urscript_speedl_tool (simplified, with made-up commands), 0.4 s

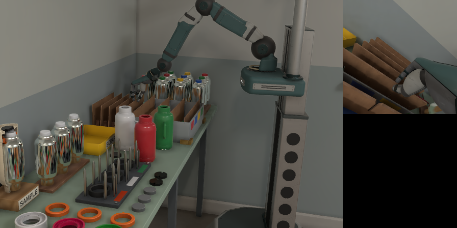R -163 568 2255, -15 99 -3, -93 -13 34, 1, tips 15 36 124, 16 59 126, 7 44 74. Base. Camera 689, 1 27 96, 100 -4 0

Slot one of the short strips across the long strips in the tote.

speedl(in_tool([-0.001, -0.001, 0.008, 0.00, 0.00, 0.00]), a=5)
rq_move(255)
set_thumb([0.000, 0.005, 0.000])
set_index([0.000, -0.008, 0.000])
set_middle([0.000, 0.000, 0.000])
set_base([0.000, 0.000, 0.000])
